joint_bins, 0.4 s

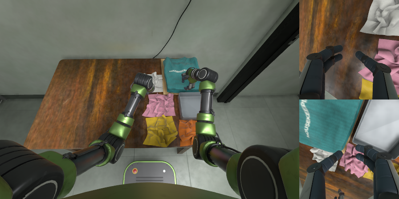R joints 9 14 93 30 -65 143, 644 -239 176, 18 10 -98, -88 -43 -20, 30, tips 0 -24 146, 12 23 147, -12 23 147. L joints -23 16 89 5 -82 111, 598 69 149, 29 45 -84, 15 -89 -43, 29, tips 0 24 146, 12 -23 147, -12 -23 147. Torso joints 680. Base. Head 0 60. Camera 101 -1 919, 50 0 -87, 0 -100 0

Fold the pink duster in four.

118 112 139 115 126 137 60 128 128 128 128 128 128 128 128 128 128 117 134 135 149 177 60 128 128 128 128 128 128 128 128 128 128 128 128 128 128 128
